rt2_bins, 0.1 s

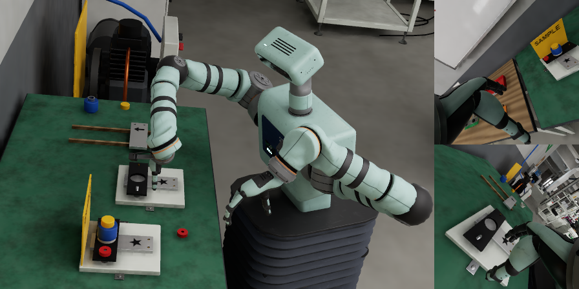R 474 -55 93, -1 0 -100, -37 -93 0, 70, tips 13 -2 104, 18 80 105, 3 80 105. L 437 400 291, 0 0 -100, -100 0 0, 81, tips 13 10 103, 18 -89 104, 3 -90 105. Base. Camera 1063 1372 1121, -41 -76 -50, -91 40 13

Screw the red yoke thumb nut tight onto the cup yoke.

0 126 136 128 127 129 157 34 128 128 128 128 128 128 128 128 128 128 128 128 128 128 128 0 128 128 128 128 128 128 128 128 128 128 128 128
